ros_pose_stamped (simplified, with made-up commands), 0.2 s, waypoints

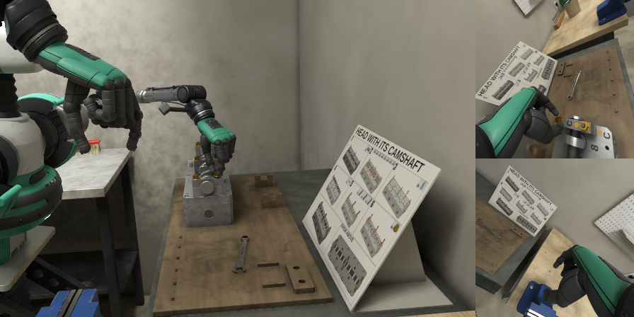R 347 -347 1215, 0 0 -100, 100 1 0, 30, tips 15 16 125, 15 78 126, 6 44 74, -10 40 66, -22 39 59. L 491 175 1014, 2 -4 -100, -60 80 -5, 7, tips 15 -31 124, 16 -60 125, 7 -45 63, -11 -43 56, -22 -41 51. Base. Camera 492 -944 1341, 5 97 -26, 100 -6 -5
right_pose: {position: {x: 0.3474, y: -0.3467, z: 1.2154}, orientation: {x: 0.704, y: 0.710, z: -0.001, w: 0.001}}
right_gripper: {position: 0.0302}
right_thumb: {thumb_x: 0.0147, thumb_y: 0.0155, thumb_z: 0.1246}
right_index: {index_x: 0.0150, index_y: 0.0778, index_z: 0.1257}
right_middle: {middle_x: 0.0062, middle_y: 0.0437, middle_z: 0.0739}
right_ring: {ring_x: -0.0098, ring_y: 0.0402, ring_z: 0.0658}
right_little: {little_x: -0.0215, little_y: 0.0392, little_z: 0.0595}
left_pose: {position: {x: 0.4914, y: 0.1751, z: 1.0142}, orientation: {x: -0.319, y: 0.948, z: -0.022, w: 0.004}}
left_gripper: {position: 0.0071}
left_thumb: {thumb_x: 0.0153, thumb_y: -0.0306, thumb_z: 0.1236}
left_index: {index_x: 0.0156, index_y: -0.0603, index_z: 0.1249}
left_middle: {middle_x: 0.0067, middle_y: -0.0452, middle_z: 0.0631}
left_ring: {ring_x: -0.0105, ring_y: -0.0426, ring_z: 0.0557}
left_little: {little_x: -0.0220, little_y: -0.0412, little_z: 0.0509}
base: {forward: 0.0000, left: 0.0000, turn_left: 0.000}

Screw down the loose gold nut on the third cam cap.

right_pose: {position: {x: 0.3477, y: -0.3466, z: 1.2153}, orientation: {x: 0.704, y: 0.710, z: -0.001, w: 0.001}}
right_gripper: {position: 0.0304}
right_thumb: {thumb_x: 0.0147, thumb_y: 0.0156, thumb_z: 0.1246}
right_middle: {middle_x: 0.0061, middle_y: 0.0440, middle_z: 0.0741}
right_ring: {ring_x: -0.0098, ring_y: 0.0402, ring_z: 0.0660}
right_little: {little_x: -0.0214, little_y: 0.0393, little_z: 0.0595}
left_pose: {position: {x: 0.4912, y: 0.1761, z: 1.0149}, orientation: {x: -0.513, y: 0.858, z: -0.019, w: 0.013}}
left_gripper: {position: 0.0079}
left_thumb: {thumb_x: 0.0156, thumb_y: -0.0310, thumb_z: 0.1235}
left_index: {index_x: 0.0146, index_y: -0.0623, index_z: 0.1249}
left_middle: {middle_x: 0.0067, middle_y: -0.0452, middle_z: 0.0651}
left_ring: {ring_x: -0.0105, ring_y: -0.0416, ring_z: 0.0567}
left_little: {little_x: -0.0215, little_y: -0.0410, little_z: 0.0511}
base: {forward: -0.0001, left: 0.0001, turn_left: 0.000}
